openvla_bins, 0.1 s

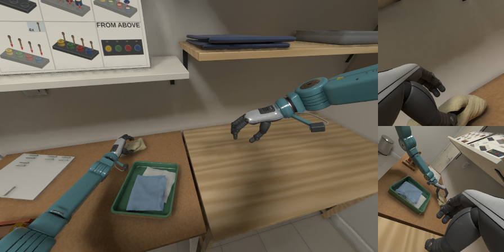R 200 41 457, -20 75 63, -96 -27 2, 45, tips 15 17 124, 21 76 125, 4 76 125. L -331 109 728, 21 13 97, 13 98 -16, 47, tips 15 -16 125, 21 -78 125, 4 -78 125. Base. Head -12 38. Camera 592, 0 -79 -62

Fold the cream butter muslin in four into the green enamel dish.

128 128 128 128 128 128 119 128 128 128 128 128 128 128 128 128 128 127 129 128 128 128 105 128 125 128 128 132 128 128 132 128 128 128 128 128 128
